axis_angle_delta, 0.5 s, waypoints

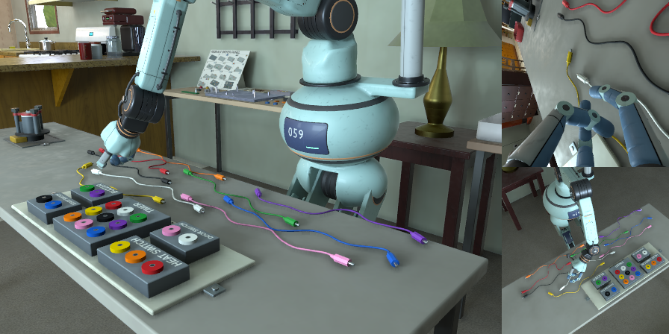R 460 -323 764, 1 -77 -64, -1 64 -77, 24, tips 0 29 102, 14 8 147, -13 8 147. Base. Camera 977 729 1068, -67 -68 -28, -71 70 -1

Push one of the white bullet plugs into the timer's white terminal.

position: -0.1 1.0 -1.2; rotation: 0.30 0.72 -0.63 0.2; gripper: 2.4; thumb: 0.0 0.0 -0.1; index: 0.0 0.0 0.0; middle: 0.0 0.0 0.0
base: 0.0 0.0 0.0
